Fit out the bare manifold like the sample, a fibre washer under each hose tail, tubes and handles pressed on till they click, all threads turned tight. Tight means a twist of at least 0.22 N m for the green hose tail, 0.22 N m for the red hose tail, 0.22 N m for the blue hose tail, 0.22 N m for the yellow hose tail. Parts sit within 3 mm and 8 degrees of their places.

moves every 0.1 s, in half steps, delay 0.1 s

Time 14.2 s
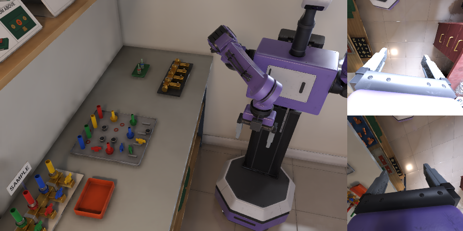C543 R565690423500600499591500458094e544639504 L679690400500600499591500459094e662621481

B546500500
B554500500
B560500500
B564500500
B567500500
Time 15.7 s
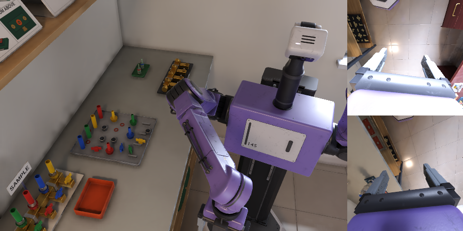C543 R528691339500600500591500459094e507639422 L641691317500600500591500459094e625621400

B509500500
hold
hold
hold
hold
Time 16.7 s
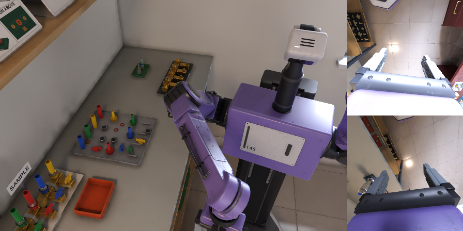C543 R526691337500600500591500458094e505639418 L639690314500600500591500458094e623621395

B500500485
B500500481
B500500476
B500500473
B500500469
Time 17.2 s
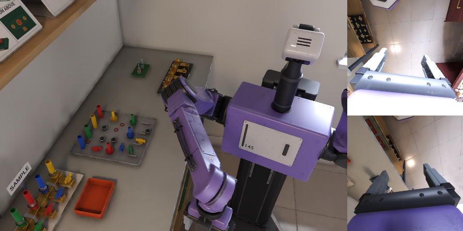C543 R518691342500600500588500452094e503639423 L630690311500600500588500452094e619621394

R498500502 L498500500 B501500466
B501500462
B500500459
B500500455
L500498502 B500500451
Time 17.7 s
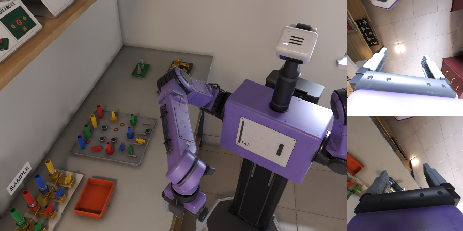C543 R503691354500600500580500440094e499639436 L609691308500600500580500440094e610621391

B501500448
R498500500 B501500445
R498500500 L498500500 B501500442
B500500438
B500500436
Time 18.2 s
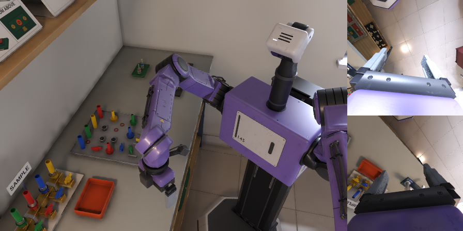C543 R484691374500600500566500425094e497639455 L579691308500600500567500425094e598621389

B500500433
B501500431
L498500500 B501500428
B501500426
B500500423
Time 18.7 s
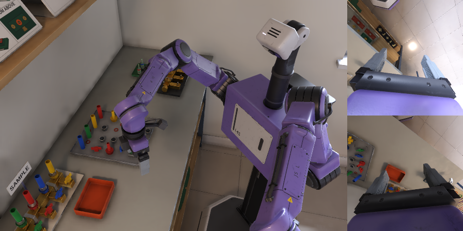C543 R467691406500600500545500411094e500639480 L542690317500600500545500411094e581621391

B500500421
B501500420
B501500418
B501500416
R500500502 B501500415
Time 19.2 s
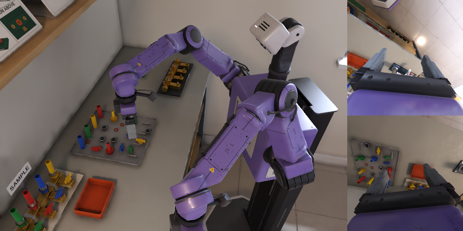C543 R459691446500600500517500401094e512639507 L503690339500600500517500401094e563621398

B501500414
B500500413
B500500412
B501500411
B501500411
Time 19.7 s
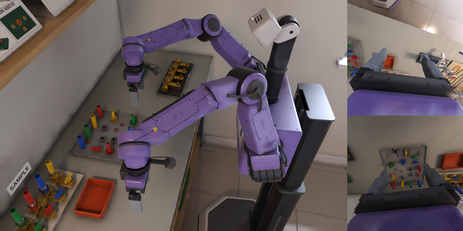C543 R463691490500600500484500401094e533639531 L471690375500600500485500401094e546621411

B501500411
B501500411
B501500410
B501500410
B501500411
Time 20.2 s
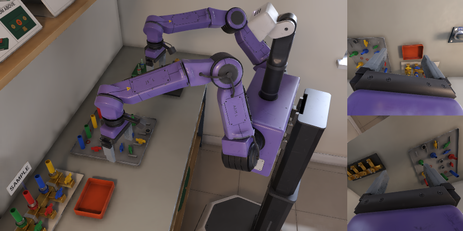C543 R482691531500600500453500412094e561639547 L452690420500600500453500412094e535621429

B500500412
B500500413
B501500414
B501500415
B501500416
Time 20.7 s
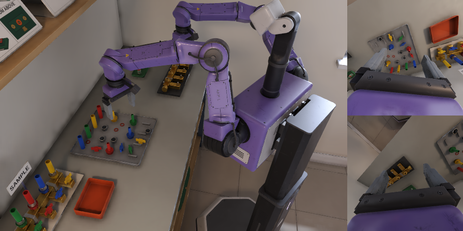C543 R512691563500600500427500432094e593639553 L448690467500600500427500431094e530621450

B501500418
B501500420
B500500422
B500500424
B501500426
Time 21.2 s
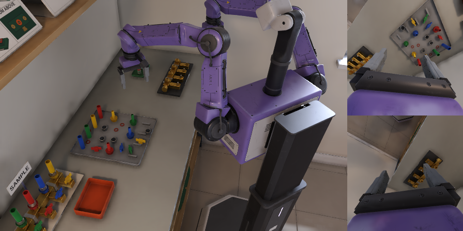C543 R548691583500600500410500456094e622639549 L459690511500600500410500456094e531621470

B501500428
R498500500 B501500431
B501500434
B501500437
B500500439
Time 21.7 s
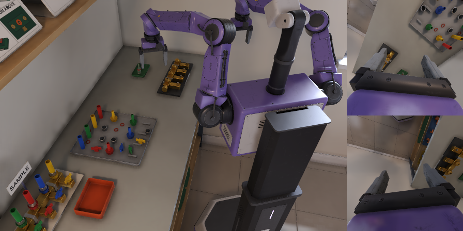C543 R583691591500600500402500481094e646639539 L477690544500600500402500481094e537621486

B500500442
B500500445
L500500498 B501500449
L498500498 B501500452
R498500500 B500500456
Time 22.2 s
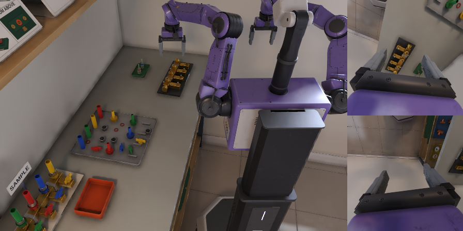C543 R611691591500600500400500502094e662639526 L498690566500600500400500501094e545621498

B500500459
B500500463
B501500466
B500500470
B500500474
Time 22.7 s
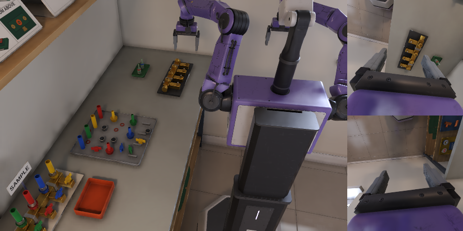C543 R630691587500600500401500516094e672639516 L515690579500600500401500516094e552621505

B500500478
B501500482
R498500500 L498500498 B500500486
L498500498 B500500490
R498500500 B500500494
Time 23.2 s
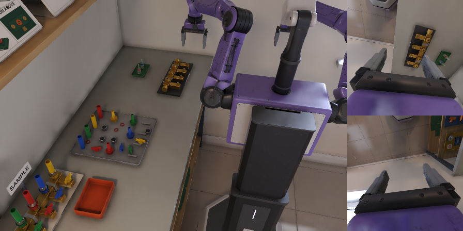C543 R639691584500600500403500523094e677639509 L524690584500600500403500523094e556621508

hold
hold
hold
B504500497
B511500492
B516500488
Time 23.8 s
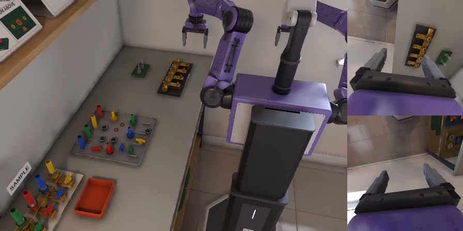C543 R640691584500600500403500524094e677640509 L525690585500600500403500524094e557621509

B512500490
hold
hold
hold
hold
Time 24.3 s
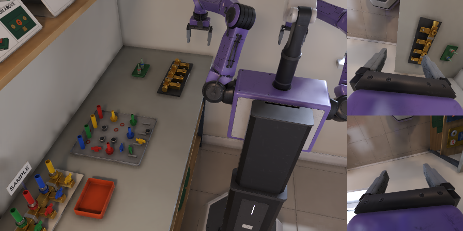C543 R646692588500600500404500526094e680640511 L530691592500600500403500526094e560621514

hold
hold
hold
hold
hold
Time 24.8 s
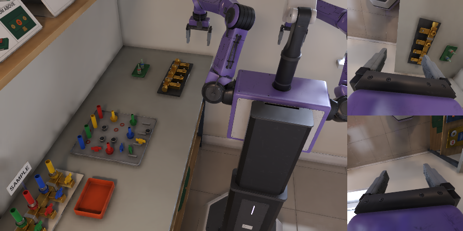C543 R645691588500600500403500526094e680640511 L530691592500600500403500526094e559621514

hold
hold
L489504484500492500500
L474508460500484500500
L459516435500474500500
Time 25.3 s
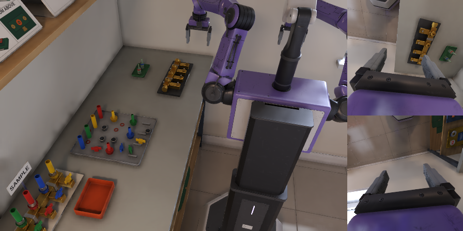C543 R645691588500600500403500526094e680639511 L529691590500600500403500525094e560621513

L448526418500466500500
L437536404500458500500e521498463
L445534415500464500500e526502475
L468522449498478500500
hold
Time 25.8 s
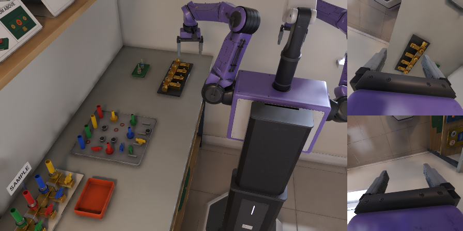C543 R645691587500600500403500526094e680639511 L517697572500600501400500498094e563620505

L500502498
hold
hold
L482502489500494500500
L459506479500486500500
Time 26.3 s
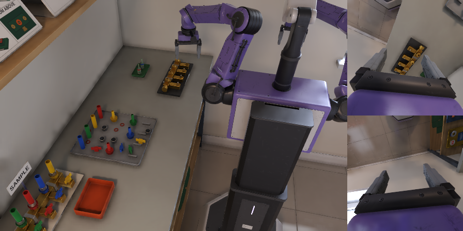C543 R645691588500600500403500526094e680639511 L516698570500600500400500494094e564620505

L436514465500478500500
L424522455500474500500
L414530445500468500500e475498517
L408538436500464500460e485506538
L409540428500460502460e493514556
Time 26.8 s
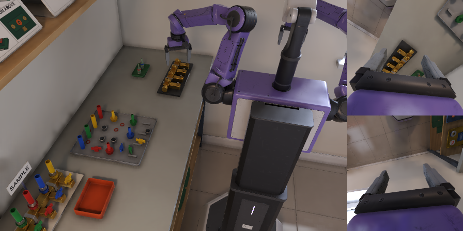C543 R645691588500600500403500526094e680639511 L501702562501600500403501477094e558619507

L412542423500460502460e490516565
L415542421500460502478e479514561
L420546413500460502500e467516559
L425546408498458502500e457516553
L431546405498458502500e445510541
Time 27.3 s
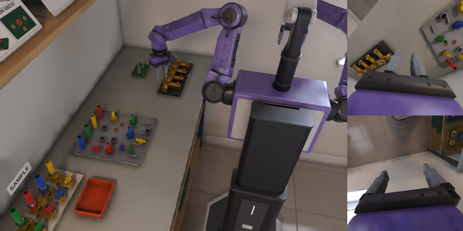C543 R645691588500600500403500526094e680639511 L481712544501600501415501448032e553622520

L438546402498458502500e435504525
L446548398500460502500e427502514
L453548393500460502500
L457548392498460502500
L463548391498460500500e420514507
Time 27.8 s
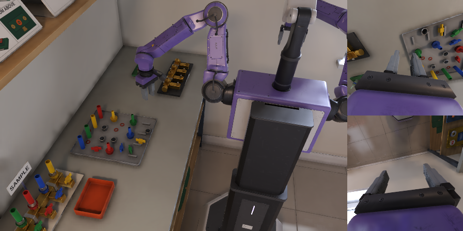C543 R645691588500600500403500526094e680639511 L467723520500600501437501423032e538623526

L469550390498460500500e417522512
L475548393498462502500e420524507
L482544397498466502500e422528507
L489538412500472502500e431526501
L493534430500478500500e440528503
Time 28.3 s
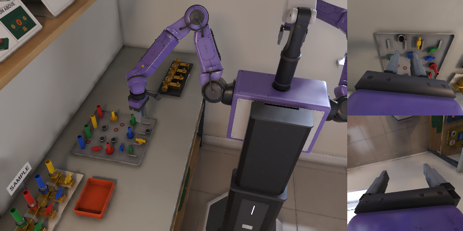C543 R645691588500600500403500526094e680639511 L460734495500600501463501407032e518627526

L495532454498486500500e454528507
L497530474498492500500e467524508
L498520488
hold
hold
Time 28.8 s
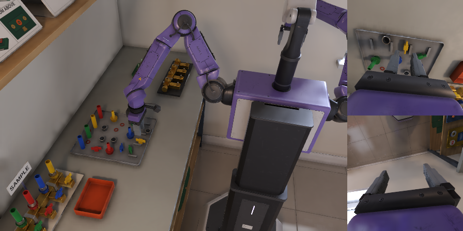C543 R645691588500600500403500526094e680640511 L459742485500600500474500403032e508633527

hold
hold
L502524500
L502548500500498500500e468522502
L502562498e459532508
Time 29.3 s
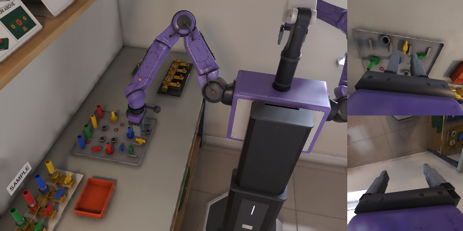C543 R645691588500600500403500526094e680640511 L459743485500600500474500403032e507633527

L500556498e461532508
L500544500e471520499
L500530500e481512496
L500518500e489506494
L500510500e493502497
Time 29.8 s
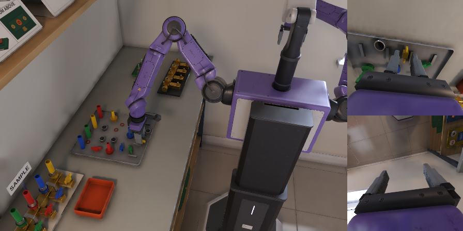C543 R645691588500600500403500526094e680640511 L459755485500600500475500403032e499639527

Le498500498
L500502500
hold
L500500500498500500468
hold
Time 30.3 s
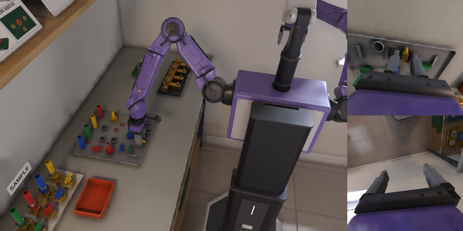C543 R645691588500600500403500526094e680640511 L459756485500600500475500403032e498640526

L500500500500500500500
hold
hold
hold
L502476500
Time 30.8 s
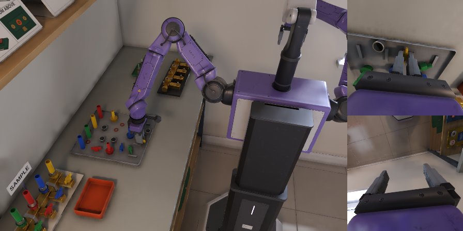C543 R645691588500600500403500526094e680640511 L459756485500600500475500403014e498640527

L502452500
L503426507500502500500
L510414520500506500500
L524420561500518500500
L539436598500530500500e619474544
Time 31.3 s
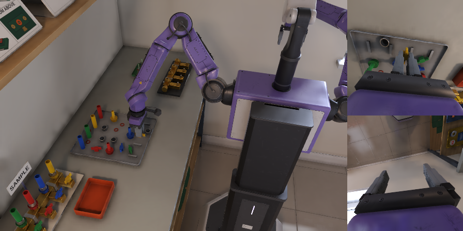C543 R645691587500600500403500526094e680640511 L460744486499600500473500404014e507635530

L551456627500540498500e628484543
L557470636500542498500e626490531
L557480640502542498500e617496516
L555484640502542500500e607500508
L555488640502544498500e596502500
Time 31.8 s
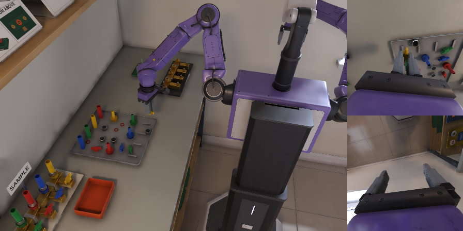C543 R645691588500600500403500526094e680639511 L471734513499600499447499415014e536631538

L556490642502544500500e583506496
L556492642502544498500e568508495
L556494644502544500500e557510497
L556496642502544498500e543514502
L556498642504544497500e534516506
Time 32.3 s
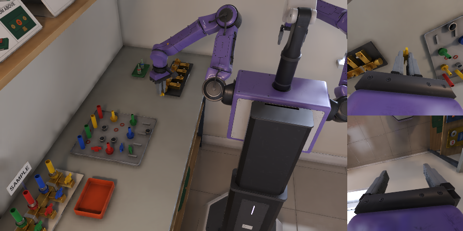C543 R645691588500600500403500526094e680639511 L483731546499600499421498439014e555633538

L556500644504544497500e522518510
L556500644502542500500e515520515
L556500644502542500500e506522521
L558502644502544500500e499526527
L558504644504544497500e492530532
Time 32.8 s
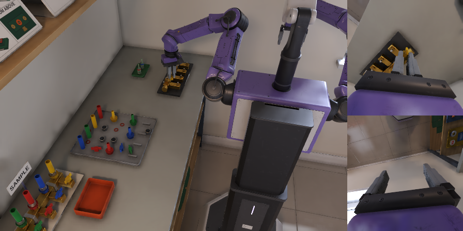C543 R645691588500600500403500526094e680639511 L496731579499600499405499469014e561638541

L556506644504544497500e485536538
L556506644502542498500e478542543
L554508642502542500500e472548546
L552508635502540500500e468552545
L548508621504536499500e464556544
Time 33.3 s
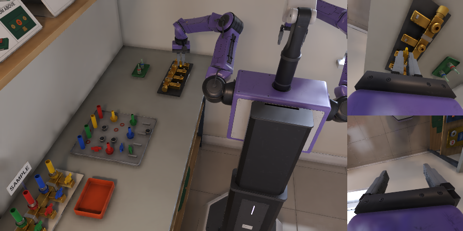C543 R645691588500600500403500526094e680639511 L509732612499600499400499504014e558647551

L540508600504530499500e465554539
L529510578504524499500e469548530
L520516553504516497500
L510522533502510498500
L503520516
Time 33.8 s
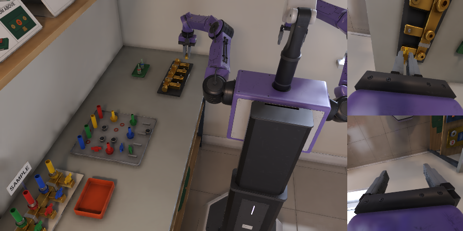C543 R645691588500600500403500526094e680640511 L518735633499600500404499526014e551659559

L501514506502502500500
hold
L500502500
hold
hold
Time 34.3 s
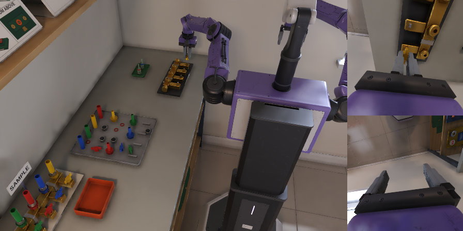C543 R645691587500600500403500526094e680640511 L518738635500600500404500529014e550662560

L500500500
L500502500
L500510500
L500520500500498500500
L500524500
L500522500
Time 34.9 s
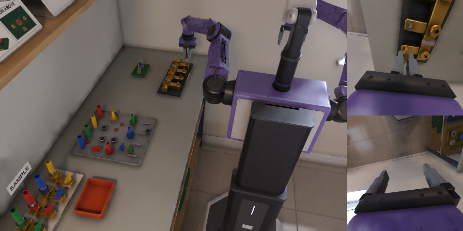C543 R645691587500600500403500526094e680640511 L518741635500600500404500528014e549663560

L500518500
L500516500
L500516500
L500518500
L500520500
